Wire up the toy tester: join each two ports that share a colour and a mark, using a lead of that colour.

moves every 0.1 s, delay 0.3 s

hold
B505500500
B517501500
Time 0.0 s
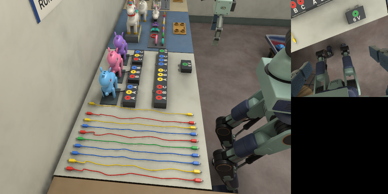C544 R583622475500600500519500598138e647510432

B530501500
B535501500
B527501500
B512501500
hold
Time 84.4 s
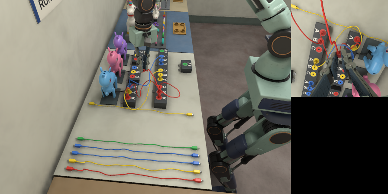C544 R502639444501600497408500460011e580542472

R495509534477524500500
R490510532477524503500
R486512530478524505500
R480519528481525506500
R476527524485525507500
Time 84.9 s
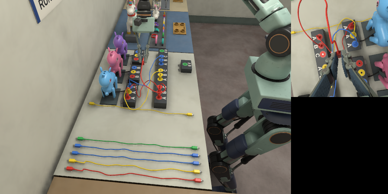C544 R501643464496592460400500510011e588555493

R480537517490519505500
R487543510495512503500
R493539504499506502500
R497528501
R500514500
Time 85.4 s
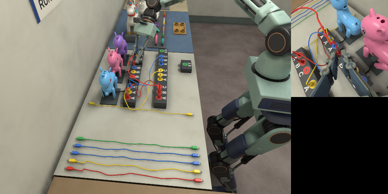C544 R491655478466573441414501550011e597573508

R500505499
R500501499500500500500
hold
hold
hold
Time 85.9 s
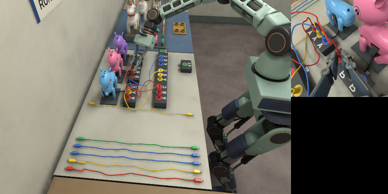C544 R489668479461572442416500555011e596581510

hold
hold
R501504501498500501500
R501508501497500502500
R500509501
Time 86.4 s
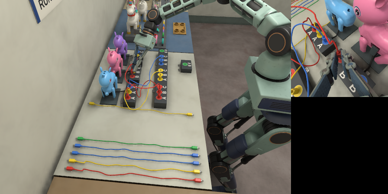C544 R489668479461571442417500555011e596581510

R500506500
R500505500
R500505500
hold
hold
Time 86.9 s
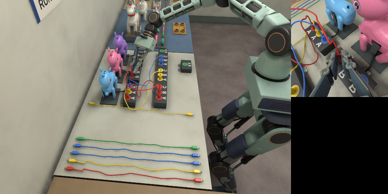C544 R489671479460569440416500555011e596585511

R500503500
hold
R500504500
R500510500
R500515501500500499500
R500519501
R500522500
